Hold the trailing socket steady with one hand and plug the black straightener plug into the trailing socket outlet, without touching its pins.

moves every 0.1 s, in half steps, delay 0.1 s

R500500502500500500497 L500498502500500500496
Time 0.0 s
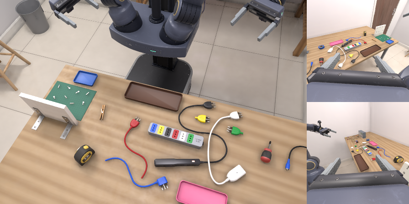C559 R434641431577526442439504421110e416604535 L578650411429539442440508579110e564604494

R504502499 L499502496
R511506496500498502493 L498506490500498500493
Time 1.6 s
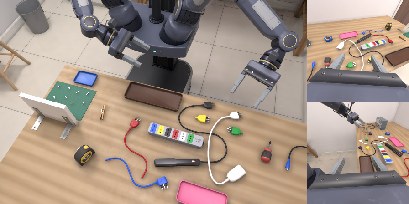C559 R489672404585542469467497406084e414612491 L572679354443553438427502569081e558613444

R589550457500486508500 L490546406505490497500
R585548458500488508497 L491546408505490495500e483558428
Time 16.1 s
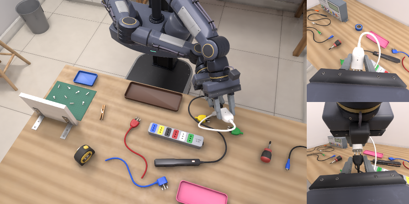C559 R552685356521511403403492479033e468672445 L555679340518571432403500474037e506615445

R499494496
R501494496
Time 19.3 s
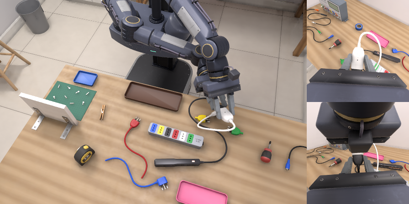C559 R553683351521511403403492479033e472672446 L555679341518571432403500474037e506615445

R501498504 L502494498
hold
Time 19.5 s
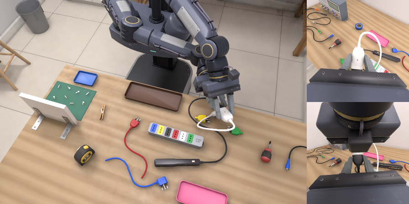C559 R552683352521510403403492479033e472672446 L555679341518572433403500474037e506615445

R499500504
hold
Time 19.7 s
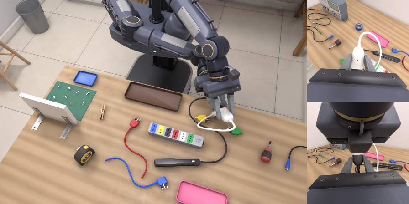C559 R553683351521511403403492479033e472672446 L555679341518571432403500474037e506615445

hold
hold
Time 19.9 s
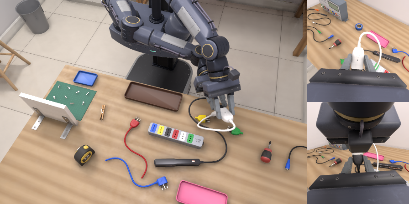C559 R553683351521511403403492479033e472672446 L555679340518571432403500474037e506615445

R499500504500500500525
hold
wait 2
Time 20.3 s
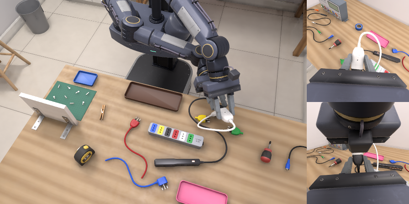C559 R553683351521510403403492479033e472672446 L555679340518571432403500474037e506615445

hold
hold
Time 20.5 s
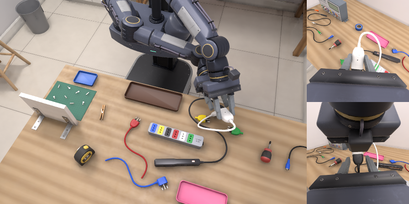C559 R553683351521511403403492478055e472672446 L555679340518571432403500474037e506615445

hold
hold
R498496511
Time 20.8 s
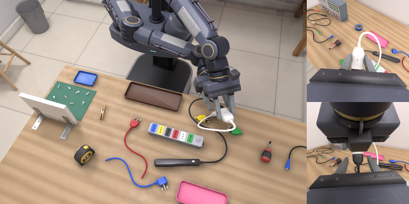C559 R553683351521511403403492479058e472672446 L555679340518571432403500474037e506615445

R495496524
R488494539500498500500 L502498500500502500500
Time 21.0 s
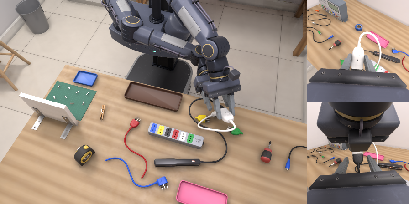C559 R553683352521511403403492478058e471672446 L555679340518571432403500474037e506615445

R481490553502496500500 L507502492502506500500
R472490553504490501500 L518508478504512499500
